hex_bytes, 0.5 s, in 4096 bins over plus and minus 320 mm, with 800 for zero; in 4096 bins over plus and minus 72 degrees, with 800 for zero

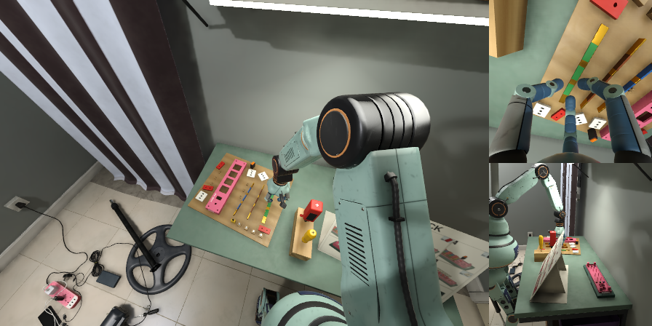R 138 725 357, 0 100 1, -90 0 44, 27, tips 0 -21 147, 19 11 147, -18 11 147. Base. Camera 803, 0 79 61, 100 0 0

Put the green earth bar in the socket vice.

8008008008008008000008006867FC9468B97FB6BA8C07FB800800800
